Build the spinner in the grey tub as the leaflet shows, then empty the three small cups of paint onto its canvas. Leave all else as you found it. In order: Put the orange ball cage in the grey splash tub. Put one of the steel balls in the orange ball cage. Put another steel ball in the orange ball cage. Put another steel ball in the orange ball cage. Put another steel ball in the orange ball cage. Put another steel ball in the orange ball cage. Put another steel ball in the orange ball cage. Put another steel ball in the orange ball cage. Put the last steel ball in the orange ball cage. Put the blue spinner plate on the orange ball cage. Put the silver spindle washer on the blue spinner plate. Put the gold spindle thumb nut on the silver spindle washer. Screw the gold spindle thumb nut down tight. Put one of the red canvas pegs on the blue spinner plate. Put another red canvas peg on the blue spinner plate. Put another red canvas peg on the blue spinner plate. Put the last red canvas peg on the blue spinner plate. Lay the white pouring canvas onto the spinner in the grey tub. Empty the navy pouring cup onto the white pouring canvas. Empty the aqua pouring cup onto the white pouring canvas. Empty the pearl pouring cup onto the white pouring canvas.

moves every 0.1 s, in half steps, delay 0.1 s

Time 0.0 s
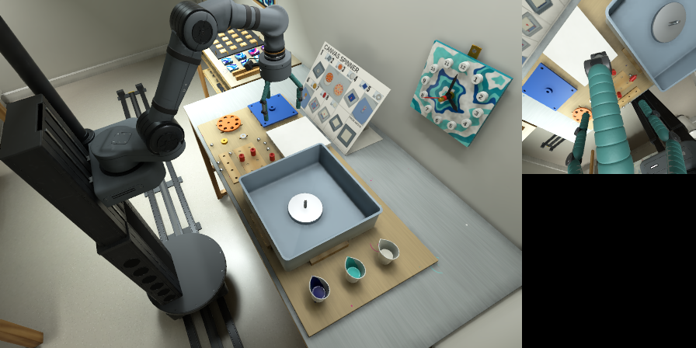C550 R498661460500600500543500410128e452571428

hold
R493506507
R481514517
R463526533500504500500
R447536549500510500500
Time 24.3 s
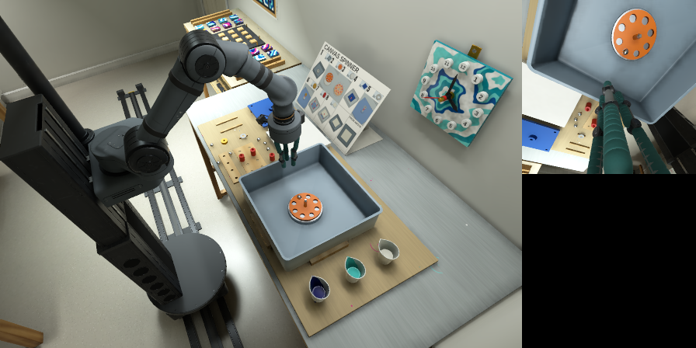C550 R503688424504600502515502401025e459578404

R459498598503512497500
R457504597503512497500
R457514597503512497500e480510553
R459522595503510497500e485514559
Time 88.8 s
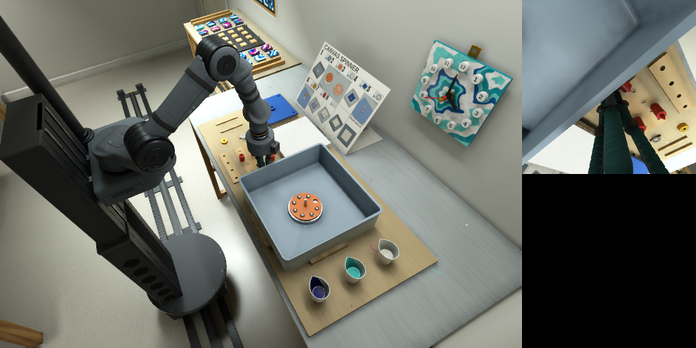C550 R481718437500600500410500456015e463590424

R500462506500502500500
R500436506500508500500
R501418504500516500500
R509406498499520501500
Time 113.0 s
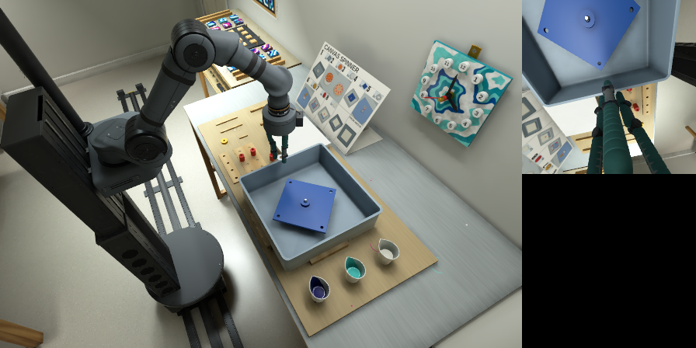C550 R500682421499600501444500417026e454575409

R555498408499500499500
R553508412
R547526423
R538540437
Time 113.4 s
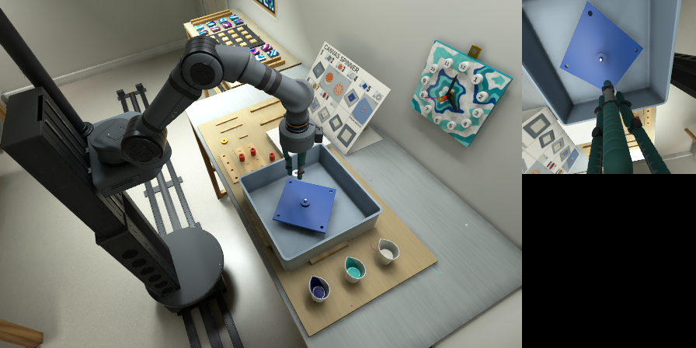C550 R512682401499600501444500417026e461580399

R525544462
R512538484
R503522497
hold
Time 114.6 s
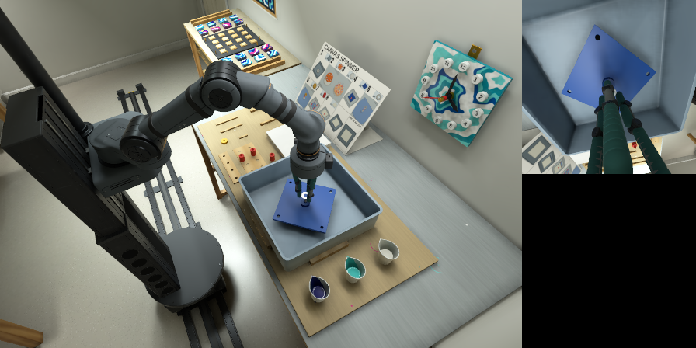C550 R517698392500600500444500417026e469591394

R500526500
R500520500
R500516500
hold
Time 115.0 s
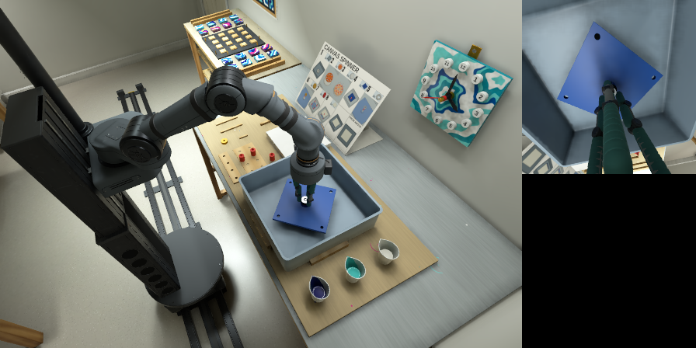C550 R517704392500600500444500417026e471594394

hold
R500500500
hold
R500500500500500500512
hold
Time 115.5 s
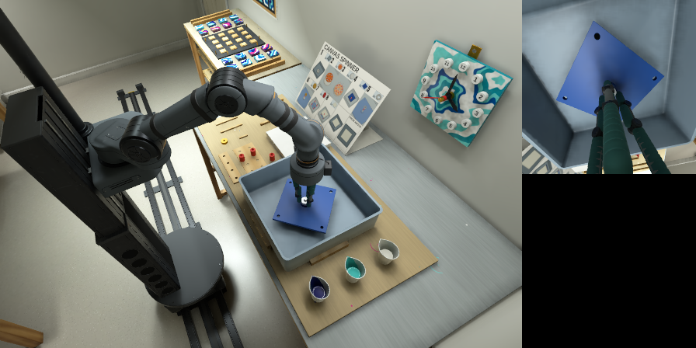C550 R517705392500600500444500417026e471595394

hold
hold
hold
hold
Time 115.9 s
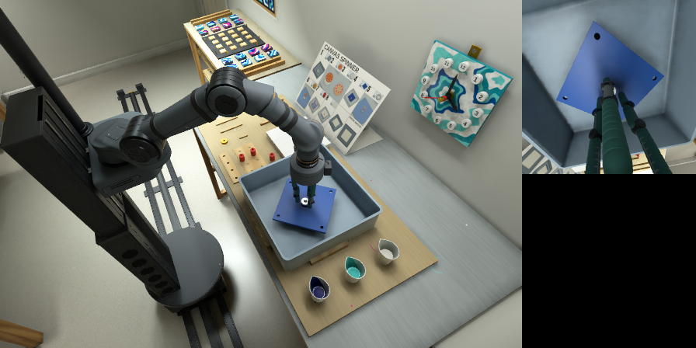C550 R517705392500600500444500417038e471595394

R500482500
R499462501
R489442512500494500500e474464504
R476434527500488500500e464454511
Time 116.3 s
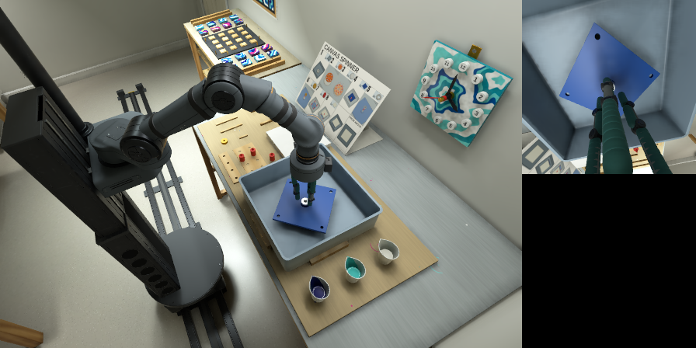C550 R517699393500600500444500417038e470592394

R457440548499480501500e456448523
R441456566499474501500e454448533
R435474577501472501500
R430486578501472501503
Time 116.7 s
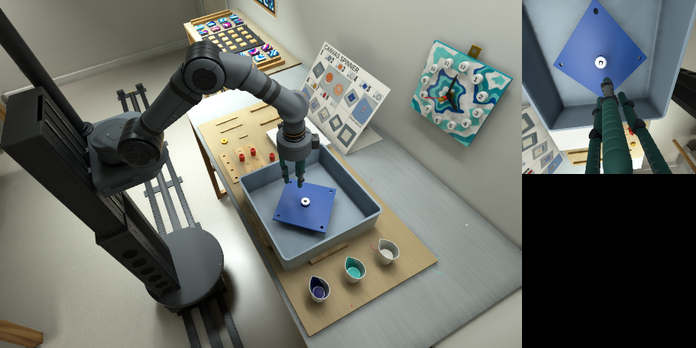C550 R507688404501600500459500409038e460581398

R429494579500472503500
R429500579500472503500
R430504581501470501500
R430506581501470501500
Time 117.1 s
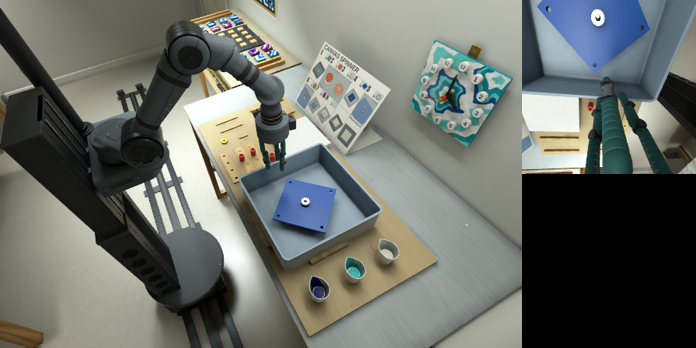C550 R492687421501600500479500402041e451574407

R429508579500472503500
R429510579500472503503
R430512581501472501500
R429512579501472501500
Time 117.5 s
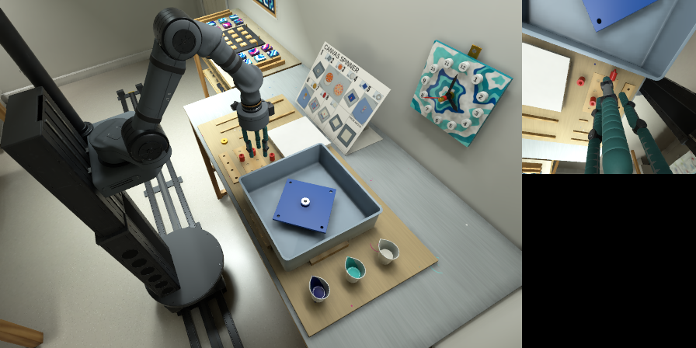C550 R476689438500600499501499400043e444570417

R430510578501472501500
R430510578501472501500
R429512579501472501500e470504551
R429514579501472501500
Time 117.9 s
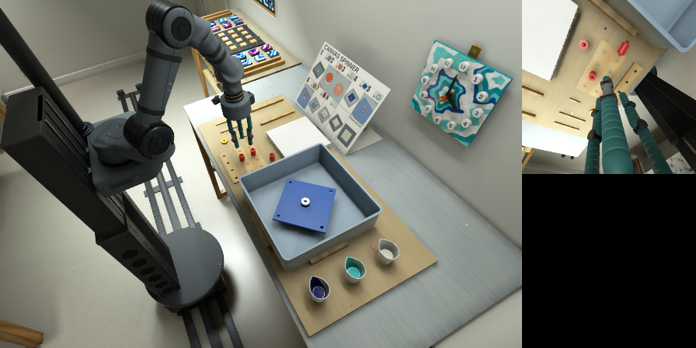C550 R461691455500600500522500402044e438569429

R430516578501472501500
R430520578501472501500
R432526577501472501500
R433530575500472500500
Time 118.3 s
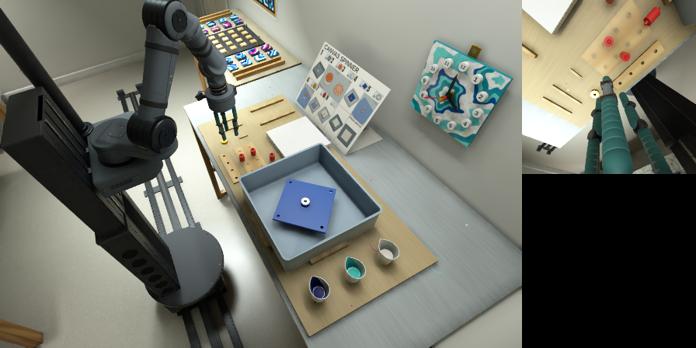C550 R446695472500600500542500409044e432571442

R439538567500472500500
R448546556501476501500
R467544538501486501500
R483536517
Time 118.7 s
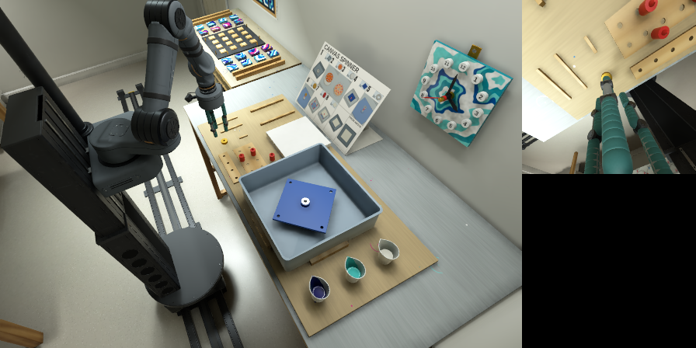C550 R434704485500600499558499419044e426577458

R496520504
hold
R500500500
hold
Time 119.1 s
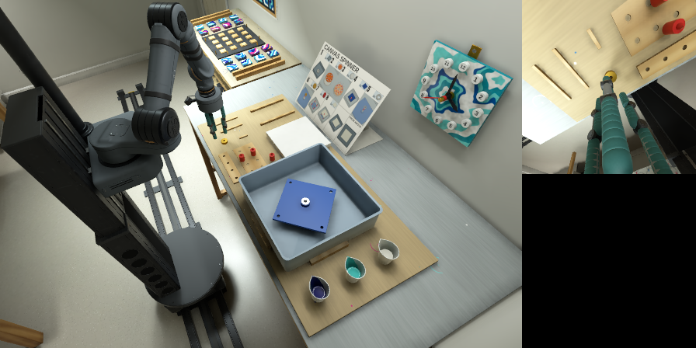C550 R433708487500600499559499419044e426581462

hold
hold
R509500495
R519500491
R522500489
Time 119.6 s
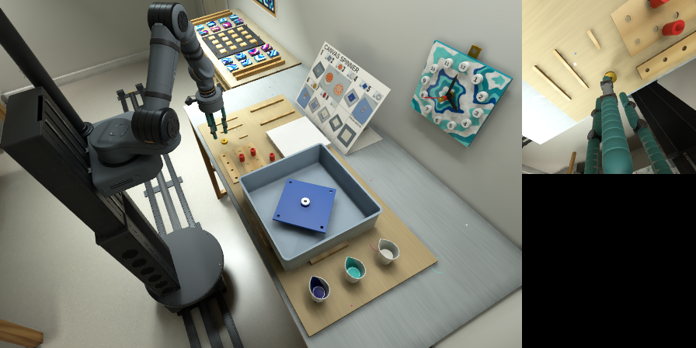C550 R434708486500600500559500419044e426581462

R519500491
R512500495
hold
hold
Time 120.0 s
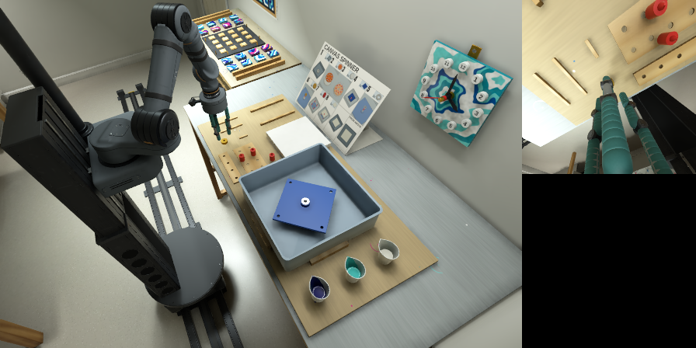C550 R437708485500600500559500419044e429581461

hold
hold
R500514500
R500528500
R501534499
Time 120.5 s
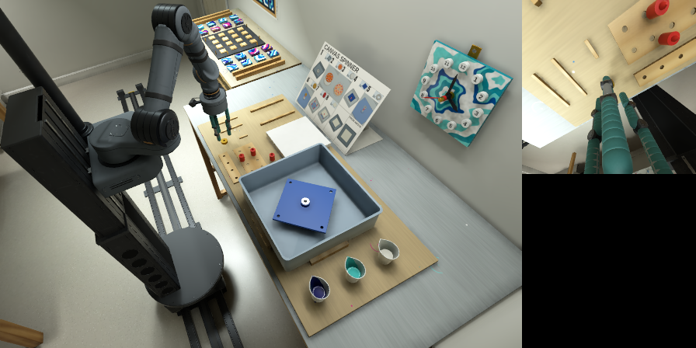C550 R437710485500600499559500419044e429582461

R501534499
R500530500
R500524500503498500500
R500514500
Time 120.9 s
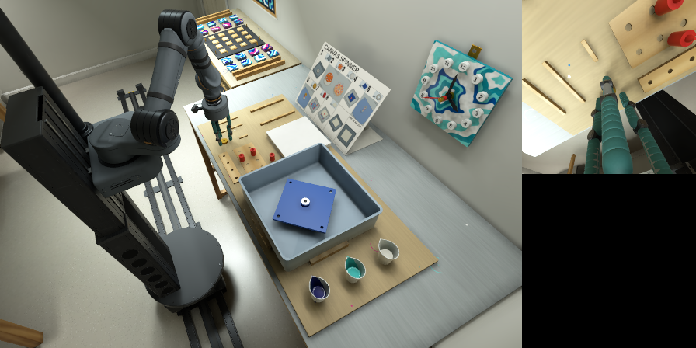C550 R437717485500600500559500419044e430587465

R500504497500500500500
R500500500
hold
hold
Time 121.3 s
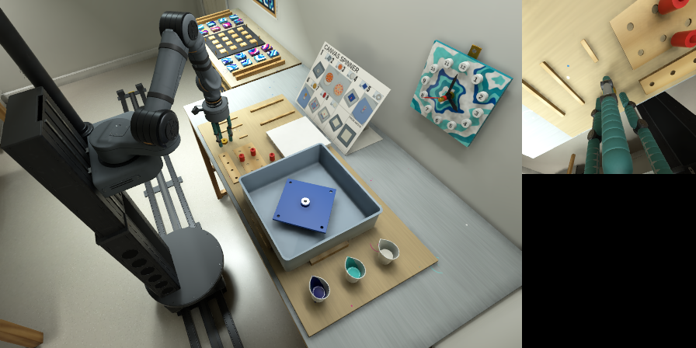C550 R437718485500600500559500419044e431589466

hold
R500500500500500500475
hold
hold
hold
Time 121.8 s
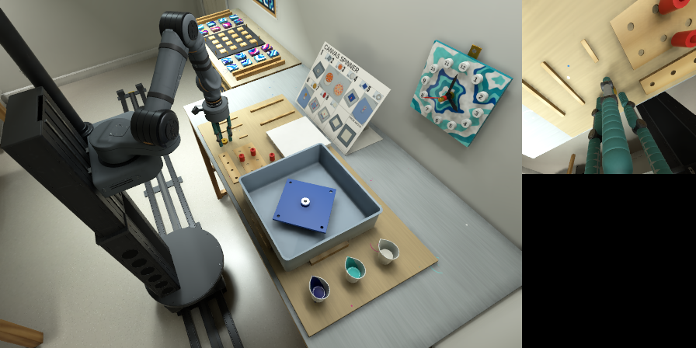C550 R437718485500600500559500419037e431589466

hold
hold
hold
hold
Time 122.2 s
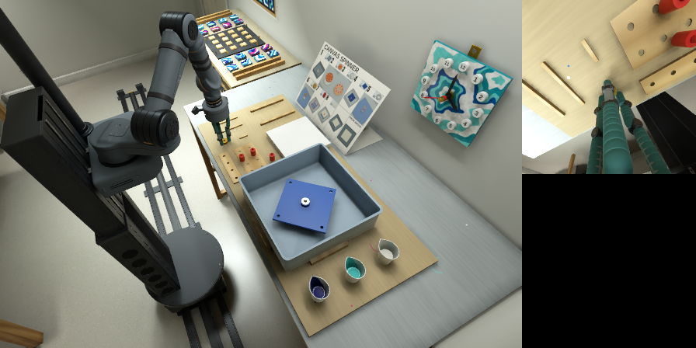C550 R437718485500600500559500419028e431589466

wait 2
R500482500
R503462497500498500500
R512440484500492500500
R526428469500484500500
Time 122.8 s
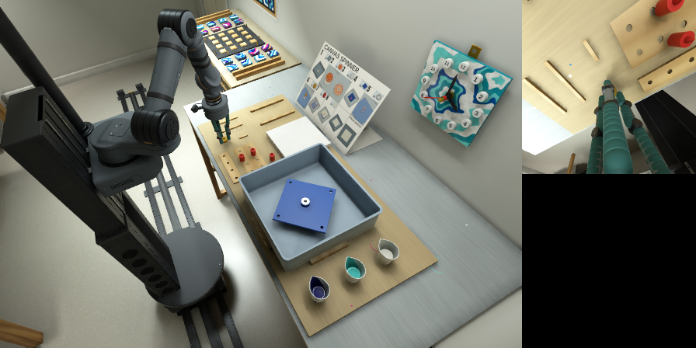C550 R437714484500600500560500420027e430586463

R541432453500474500500
R553444439499466501500
R559454431497464500500
R562462429499464499500
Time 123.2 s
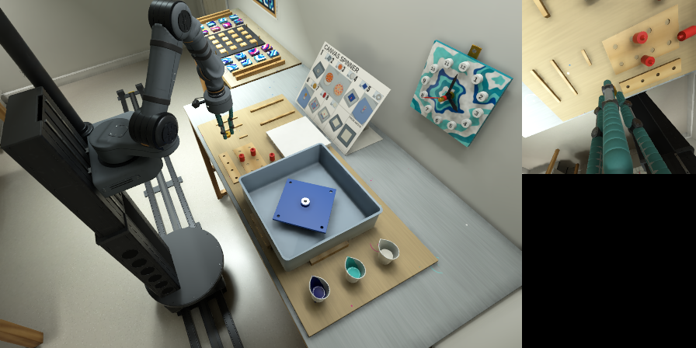C550 R445700475500600501573501432027e433575449

R564468427499464499500
R564474424499464499500
R567478425499464499500
R567480425499464499500
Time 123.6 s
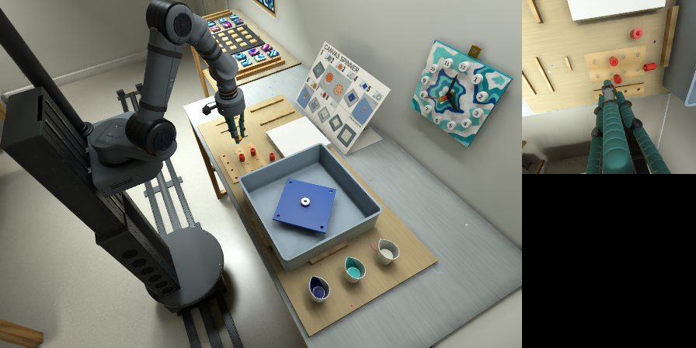C550 R459693459500600501589500454027e437570434

R567482425499464499500
R567484425499464499500
R565484423497464500500
R565484423499464499500
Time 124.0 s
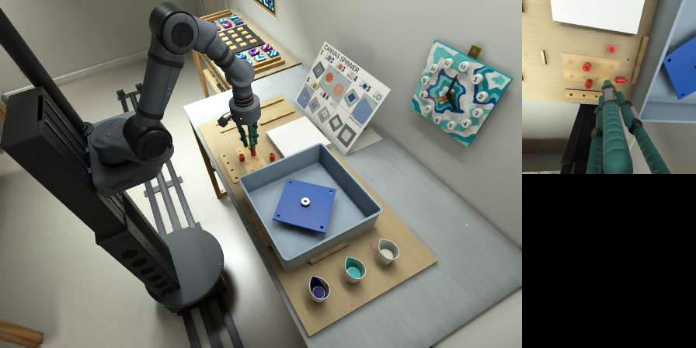C550 R473689443500600501598500479027e442570421

R567484425499464499500
R567486425499464499500
R567488425499464499500
R565488423499464499500
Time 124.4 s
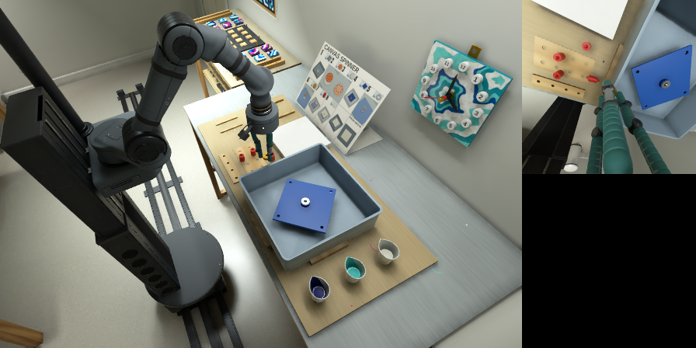C550 R488685427500600501600500505027e448571411

R565490423499464499500
R568492423499464499500
R568498423499462499500
R567504425499464499500
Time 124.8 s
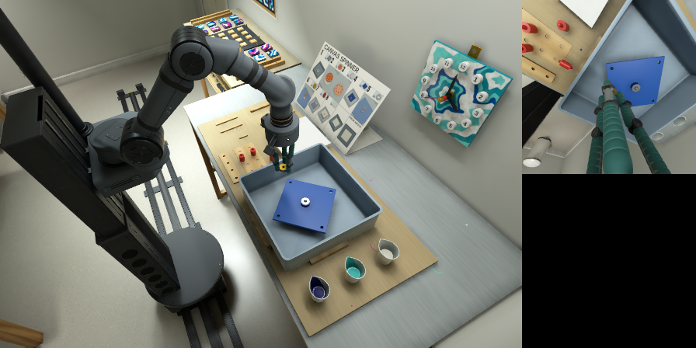C550 R502683410499600500595500532027e455576402

R561516430499466499500
R553526439500470497500
R535534461500482497500
R518532481499492499500
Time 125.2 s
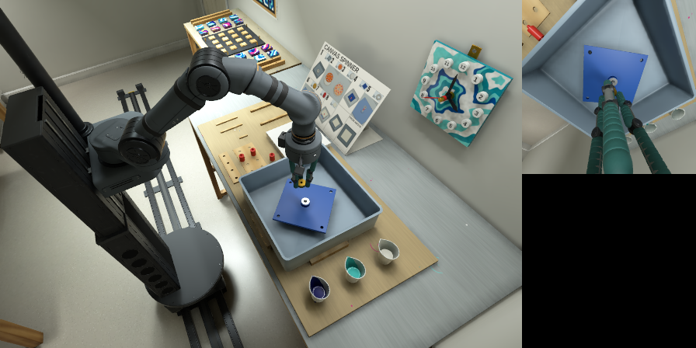C550 R515686395499600501584500554027e464585395

R507518496499498499500e505518493
R501504501e499508496
R497500500
hold
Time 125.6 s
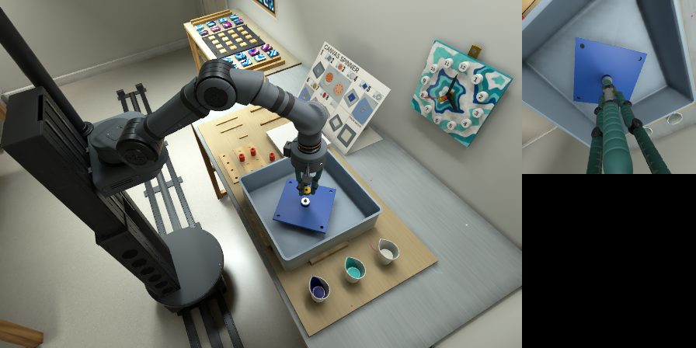C550 R518690393500600500582500557027e466589393

hold
R499518501
R497534500
R499544499
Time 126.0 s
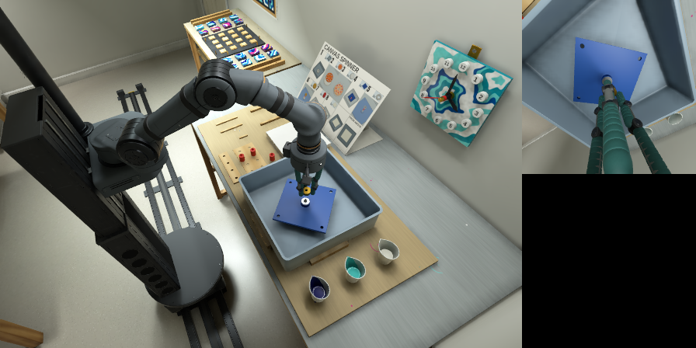C550 R517692393500600500582500557027e466590393

R499542499
R500534500
R499522501
R500514500
